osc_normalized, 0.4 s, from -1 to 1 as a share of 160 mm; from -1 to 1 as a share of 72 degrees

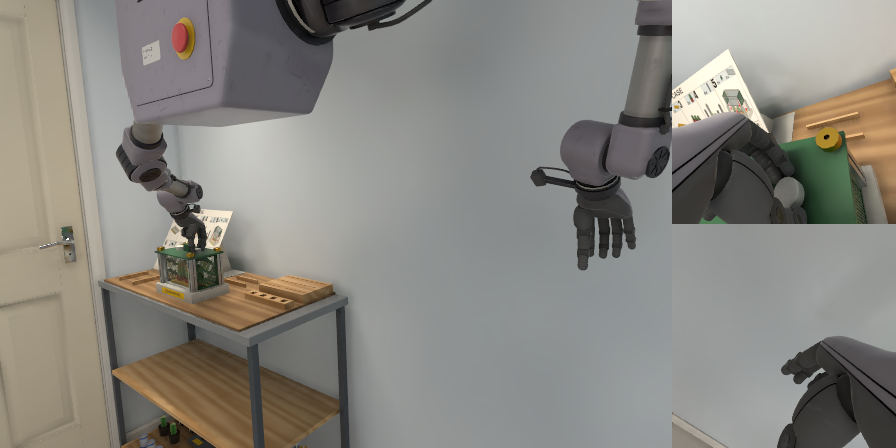R 487 -386 268, 0 0 -100, 100 0 0, 96, tips 15 -12 123, 26 105 124, 5 106 125, -16 106 122, -40 102 103. L 384 783 177, -1 1 -100, -86 -50 0, 32, tips 15 -23 124, 23 -70 125, 5 -71 125, -12 -42 59, -28 -39 53. Base. Camera -376 -542 453, 74 66 -14, 66 -75 -4

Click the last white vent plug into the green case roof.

[0.000, 0.000, 0.000, 0.000, 0.000, 0.000, -1.00, 0.000, 0.000, 0.000, 0.000, 0.000, 0.000, 0.000, 0.000, 0.000, 0.000, 0.000, 0.000, 0.000, 0.000, 0.000, -0.011, 0.011, 0.090, -0.002, -0.002, 0.000, 0.57, 0.000, -0.032, -0.002, 0.002, 0.040, -0.001, 0.000, 0.037, 0.001, -0.001, 0.004, 0.021, 0.001, 0.006, 0.013, 0.000, 0.000, 0.000]
